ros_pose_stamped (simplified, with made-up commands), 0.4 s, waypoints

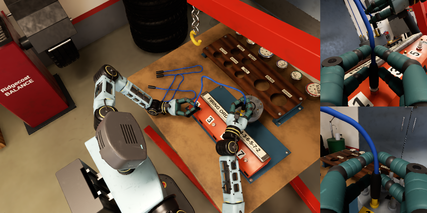R 592 7 245, 86 51 1, 51 -86 6, 2, tips 19 -6 132, 19 12 131, -19 13 130, -19 -8 129. L 449 172 127, 65 -70 29, -59 -71 -39, 2, tips 18 8 131, 19 -11 132, -19 -12 131, -19 13 131. Base. Camera 81 -326 1215, 19 48 -86, 83 -55 -12
right_pose: {position: {x: 0.5916, y: 0.0065, z: 0.2445}, orientation: {x: -0.672, y: -0.206, z: -0.692, w: 0.166}}
right_gripper: {position: 0.0019}
right_thumb: {thumb_x: 0.0186, thumb_y: -0.0060, thumb_z: 0.1315}
right_index: {index_x: 0.0186, index_y: 0.0122, index_z: 0.1314}
right_middle: {middle_x: -0.0186, middle_y: 0.0130, middle_z: 0.1302}
right_ring: {ring_x: -0.0186, ring_y: -0.0081, ring_z: 0.1287}
left_pose: {position: {x: 0.4494, y: 0.1719, z: 0.1265}, orientation: {x: 0.486, y: -0.346, z: 0.786, w: 0.162}}
left_gripper: {position: 0.0024}
left_thumb: {thumb_x: 0.0184, thumb_y: 0.0079, thumb_z: 0.1315}
left_index: {index_x: 0.0186, index_y: -0.0107, index_z: 0.1318}
left_middle: {middle_x: -0.0186, middle_y: -0.0122, middle_z: 0.1308}
left_ring: {ring_x: -0.0186, ring_y: 0.0129, ring_z: 0.1305}
base: {forward: 0.0000, left: 0.0000, turn_left: 0.000}

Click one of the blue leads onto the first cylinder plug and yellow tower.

right_pose: {position: {x: 0.5953, y: 0.0074, z: 0.2412}, orientation: {x: -0.673, y: -0.207, z: -0.691, w: 0.165}}
right_gripper: {position: 0.0000}
right_thumb: {thumb_x: 0.0184, thumb_y: 0.0293, thumb_z: 0.1036}
right_index: {index_x: 0.0186, index_y: -0.0356, index_z: 0.0882}
right_middle: {middle_x: -0.0186, middle_y: -0.0317, middle_z: 0.0915}
right_ring: {ring_x: -0.0186, ring_y: 0.0318, ring_z: 0.0932}
left_pose: {position: {x: 0.4540, y: 0.1728, z: 0.1223}, orientation: {x: 0.491, y: -0.347, z: 0.783, w: 0.162}}
left_gripper: {position: 0.0000}
left_thumb: {thumb_x: 0.0185, thumb_y: -0.0275, thumb_z: 0.1049}
left_index: {index_x: 0.0186, index_y: 0.0367, index_z: 0.0872}
left_middle: {middle_x: -0.0186, middle_y: 0.0337, middle_z: 0.0901}
left_ring: {ring_x: -0.0186, ring_y: -0.0321, ring_z: 0.0917}
base: {forward: 0.0000, left: 0.0001, turn_left: 0.000}
